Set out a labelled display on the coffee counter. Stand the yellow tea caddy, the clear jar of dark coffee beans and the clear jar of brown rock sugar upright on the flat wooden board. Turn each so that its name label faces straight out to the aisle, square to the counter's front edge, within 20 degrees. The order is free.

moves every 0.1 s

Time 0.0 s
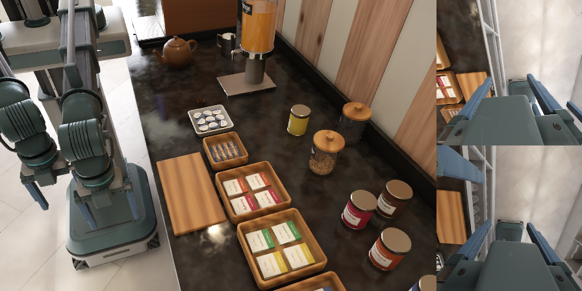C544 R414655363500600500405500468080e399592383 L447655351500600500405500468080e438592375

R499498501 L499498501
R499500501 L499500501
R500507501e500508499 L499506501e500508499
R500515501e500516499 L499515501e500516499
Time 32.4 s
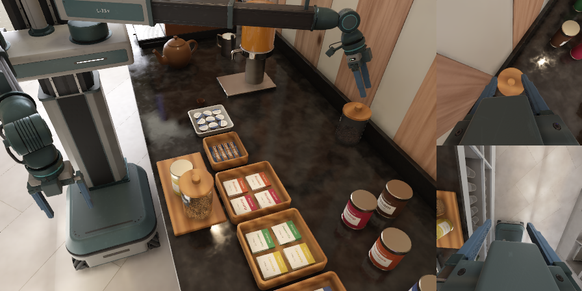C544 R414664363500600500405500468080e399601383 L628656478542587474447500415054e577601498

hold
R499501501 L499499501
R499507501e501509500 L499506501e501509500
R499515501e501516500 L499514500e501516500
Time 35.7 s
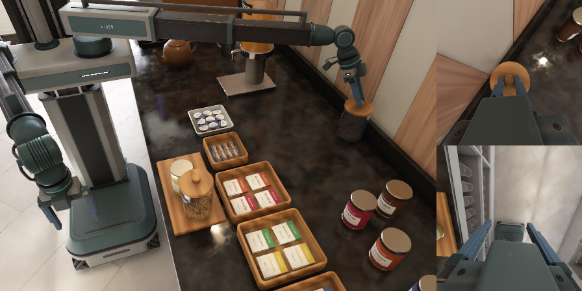C544 R414676363500600500405500468080e399613383 L628668479542587474447500415022e577613498

R498471501e501478500 L498469501e497478502
R499473500e501479500 L499471501e499479501
R499477500e501479500 L499477500e503479499
R499486501e501488500 L498486500e503488498
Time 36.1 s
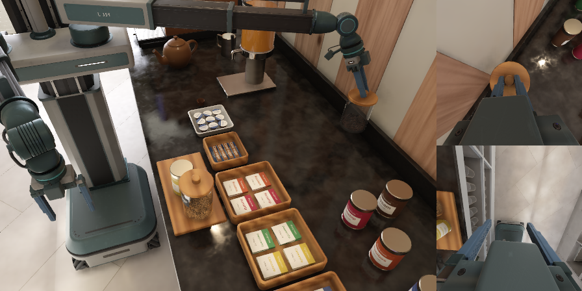C544 R414666363500600500405500468080e399603383 L628657479543587474447500415022e576603498

L498493500500500500500
hold
L499497501
hold
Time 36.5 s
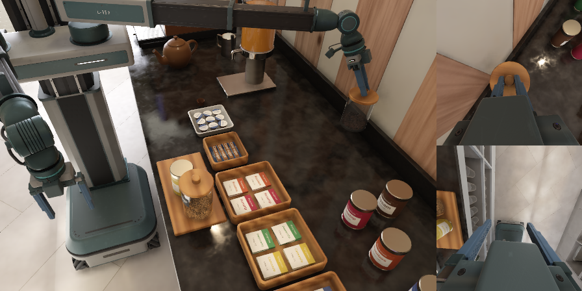C544 R414665363500600500405500468080e399602383 L628657478542587474447500415022e576602498

L497497501
L486496498500497500500
L472496494500494500500
L456496489500491500500
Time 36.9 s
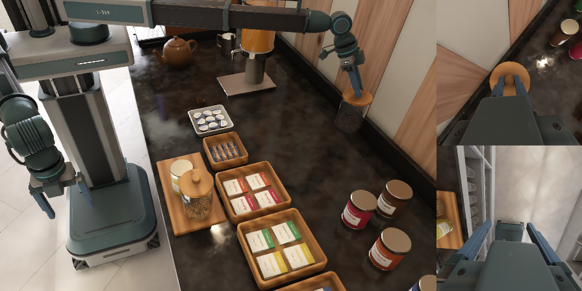C544 R414665363500600500405500468080e399602383 L620657477544587476453500412022e570602496

L445496486500488500500
L441496485500487500500
L441497486500488500500
L441497486500488500500
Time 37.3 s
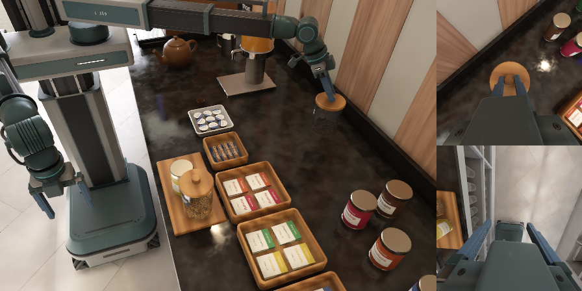C544 R414665363500600500405500468080e399602383 L595657470548586485470500405022e544602486

L440497485500487500500
L440498484500487501500
L441498485500488501500
L440498485500488500500
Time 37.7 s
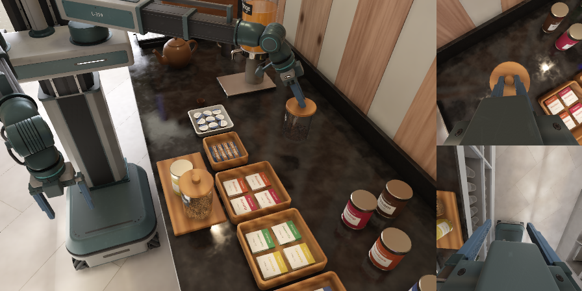C544 R414665363500600500405500468080e399602383 L569657462550587495489500401022e518602476

L440497486500487500500
L440497486499487500500
L440498485499488500500
L441498485500488500500
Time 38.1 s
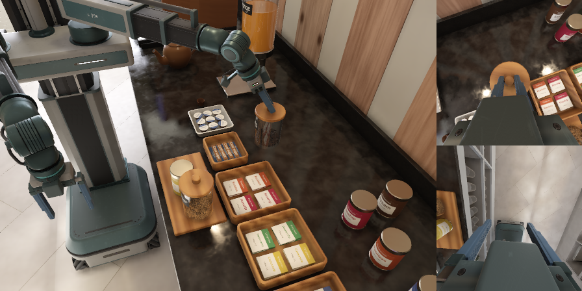C544 R414665363500600500405500468080e399602383 L543656455550586504509500400022e493602466

L441498485500487500500
L440498485500487501500
L439498485500487501500
L440498486499488500500
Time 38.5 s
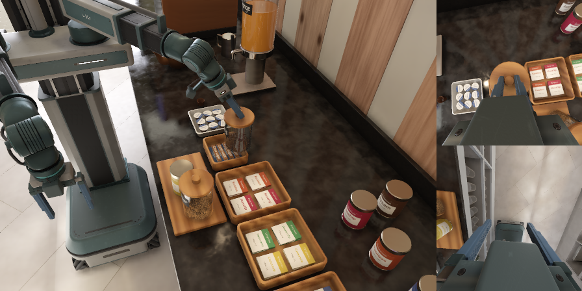C544 R414665363500600500405500468080e399602383 L517656448548586515528500404022e471602456

L439498485499488500500
L440498485500487501500
L440499485500487501500
L445499486499489500500
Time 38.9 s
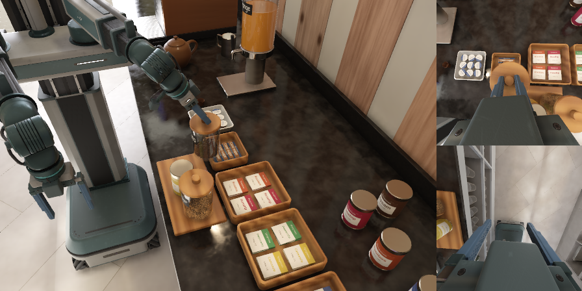C544 R414665363500600500405500468080e399602383 L492656441545586523546500411022e450602448

L451498489499490500500
L462498492500492501500
L476499494500495501500
L486499496500497501500
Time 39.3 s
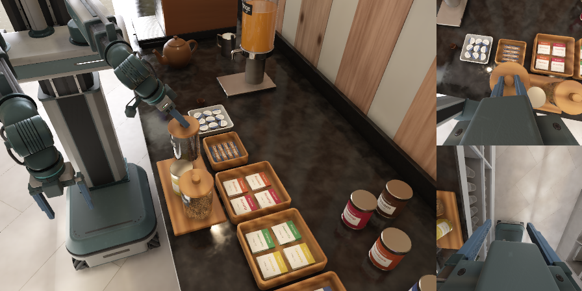C544 R414665363500600500405500468080e399602383 L478656438542587527555500416022e439602442

L493498499500498500500
L497498500
hold
hold
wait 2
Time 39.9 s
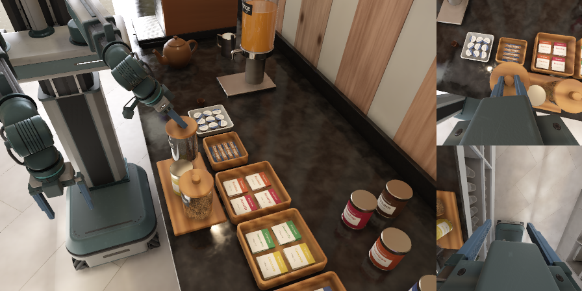C544 R414665363500600500405500469080e399602383 L477656437542587528556500417022e438602441

R499500501 L499500501
R499506501e500508500 L499506501e500508500
R499514501e500516500 L499514501e500516500
R499521500e500520500 L499520501e500520500
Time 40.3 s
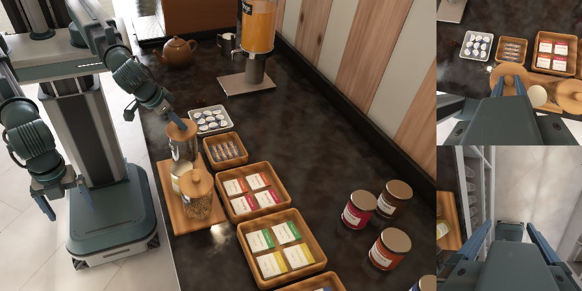C544 R414668363500600500405500468080e399605383 L477660437542587528556500417022e438605441

R499523500e500522500 L499523501e501522501
R499522501e500522500 L499521501e500522500
R499517501e500518500 L499516501e499518499
R499507501
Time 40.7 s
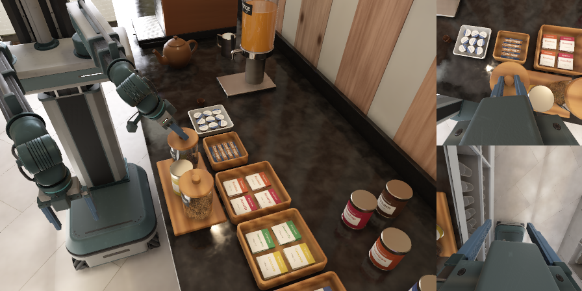C544 R414678363500600500405500468080e399615383 L477669437542586528556500417022e438615441

hold
L499499500
hold
hold
L499499500499500500540
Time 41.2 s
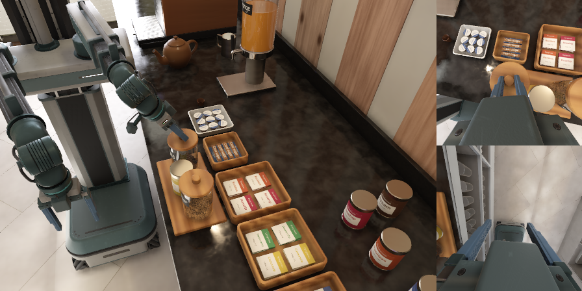C544 R414678363500600500405500468080e399615383 L477669437542586528556500417022e437615441

L499499500499500500540
L499499501500500501540
L499499501500500501540
L499499501500500500540
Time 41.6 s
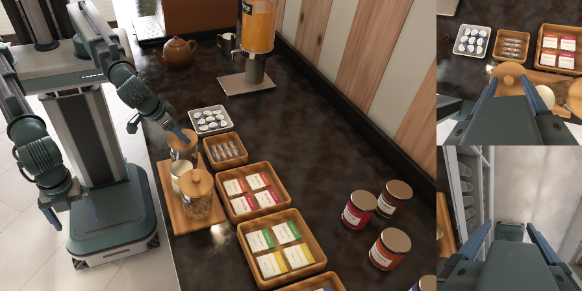C544 R414678363500600500405500468080e399615383 L477670437541587528556501417059e438615441

L499498501499500500528
hold
L500498501500500500500
hold
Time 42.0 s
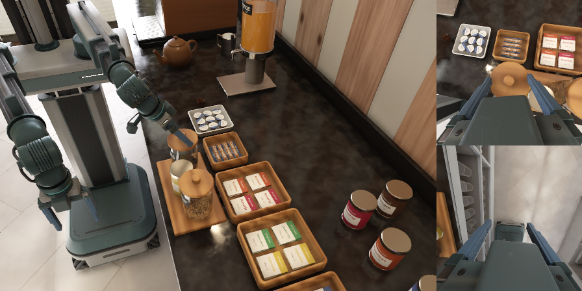C544 R414678363500600500405500468080e399615383 L477670437541587528556500417080e438615441

hold
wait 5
R499497501 L499497501
R499491501e500493500 L499491501e500493500
R499483501e500484500 L499483501e500484500
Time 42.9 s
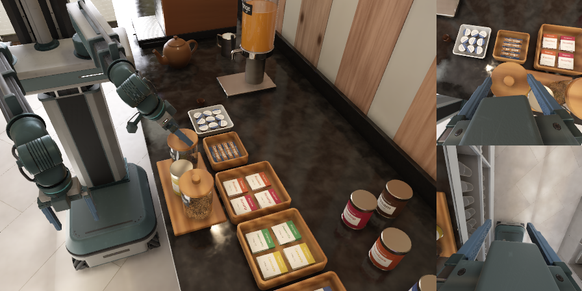C544 R414677363500600500405500468080e399614383 L477668437541587528556500417080e438614441

R499475501e500480500 L499476501e499480499
R499471501e500478500 L499471501e498478498
R499469501e500478500 L499470500e497478498
R499471500e500478500 L499472500e499478499
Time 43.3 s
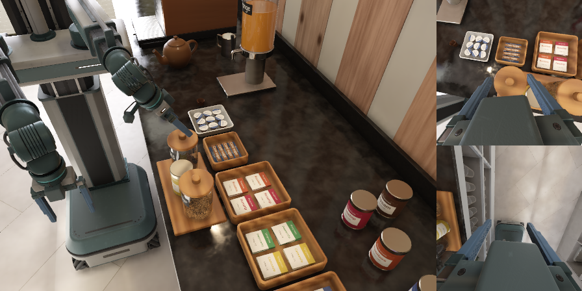C544 R414667363500600500405500468080e399604383 L477658437543586529556500417080e437604441

R499471500e500478499 L499473501e500478500
R499474501e500478500 L499477501e501478502
R500482501e500484500 L499484501e502484502
R500492501
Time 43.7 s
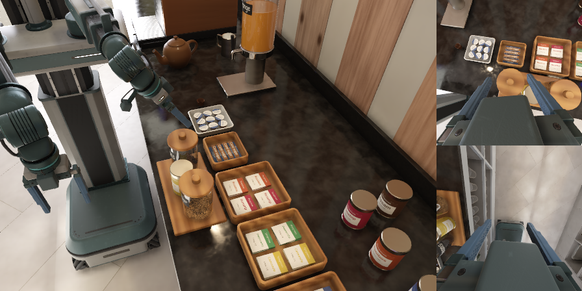C544 R414658363500600500405500468080e399595383 L477650437541587528556500417080e438595441

hold
hold
hold
hold
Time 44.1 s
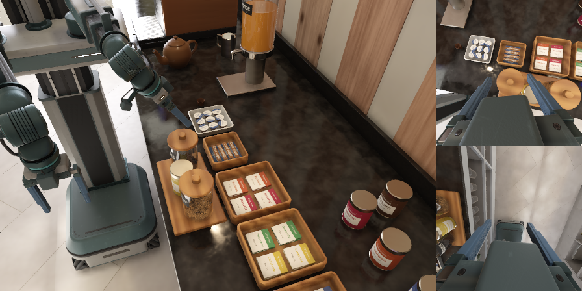C544 R414658363500600500405500468080e399595383 L477650437541587528556500417080e438595441

hold
hold
hold
hold
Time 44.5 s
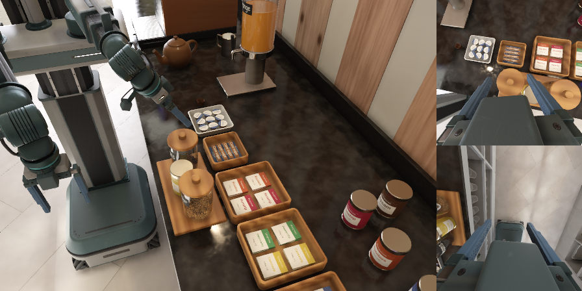C544 R414658363500600500405500468080e399595383 L477650437541587528556500417080e438595441

hold
hold
hold
hold
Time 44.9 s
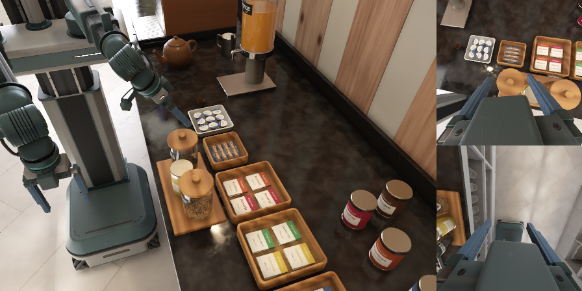C544 R414658363500600500405500468080e399595383 L477650437541587528556500417080e438595441

done
